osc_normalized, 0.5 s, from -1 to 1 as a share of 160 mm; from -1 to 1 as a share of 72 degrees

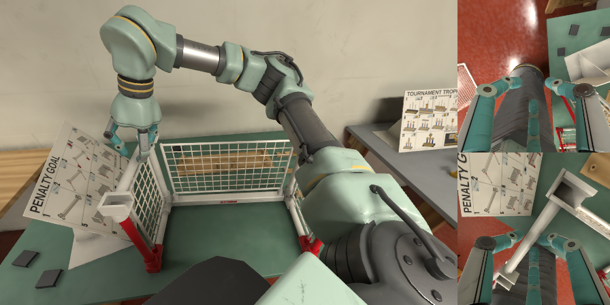R 493 -93 333, 12 24 -96, -53 -81 -26, 26, tips 0 -29 147, 13 10 145, -15 9 145. L 405 327 372, 0 0 -100, 99 -16 0, 44, tips 0 30 147, 26 -15 147, -26 -15 147. Base. Head -38 40. Camera 93 -52 621, 60 -47 -65, -62 -79 0

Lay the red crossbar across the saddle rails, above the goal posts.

[-0.001, 0.003, 0.102, 0.000, 0.000, 0.000, 0.38, 0.000, 0.012, 0.000, 0.037, 0.015, 0.003, -0.027, 0.017, 0.009, -0.003, 0.003, 0.007, 0.000, 0.000, 0.000, 0.38, 0.000, 0.000, 0.000, 0.000, 0.000, 0.000, 0.000, 0.000, 0.000, 0.000, 0.000, 0.000, 0.000, 0.000]
